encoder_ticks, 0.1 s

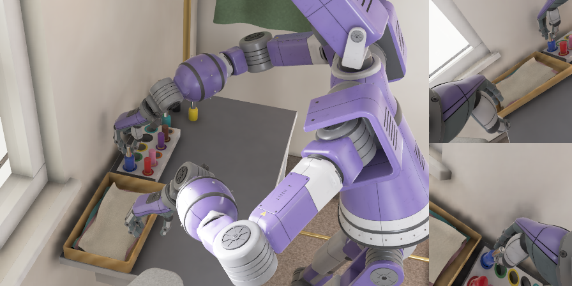R joints 80 25 -80 77 34 -62 62, 606 -75 96, 0 0 -100, 100 0 0, 7, tips 14 36 124, 24 58 125, 7 57 126, -11 43 55. L joints 75 65 -84 124 29 -63 74, 441 215 118, 1 0 -100, -100 0 -1, 42, tips 15 -18 124, 21 -75 125, 4 -75 125, -12 -76 122. Torso joints 494. Base. Camera 66 1254 1281, 17 -76 -63, -97 -25 4
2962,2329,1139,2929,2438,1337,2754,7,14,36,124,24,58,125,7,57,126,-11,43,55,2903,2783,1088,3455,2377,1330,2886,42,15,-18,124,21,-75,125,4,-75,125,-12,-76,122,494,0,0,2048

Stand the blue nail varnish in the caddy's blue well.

2959,2328,1139,2925,2435,1341,2754,0,15,47,121,23,52,123,6,51,123,-11,43,55,2903,2783,1088,3455,2377,1330,2886,42,15,-18,125,21,-75,126,4,-75,125,-12,-75,122,494,0,0,2048
